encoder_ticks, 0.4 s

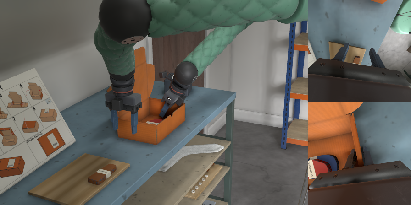R joints 78 16 -116 94 41 -60 86, 777 92 23, 49 6 -87, 25 -97 7, 23. L joints 92 68 -121 112 79 -62 -30, 644 443 110, 0 -1 -100, -97 -23 0, 62. Torso joints 859. Base. Camera -385 1430 724, 63 -69 -35, -75 -67 -2
2940,2228,733,3117,2513,1363,3023,23,3100,2824,666,3321,2944,1340,1702,62,859,0,0,2048

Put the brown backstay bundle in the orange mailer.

2936,2229,731,3114,2501,1367,3029,23,3113,2935,641,3294,2952,1353,1553,60,860,0,0,2048
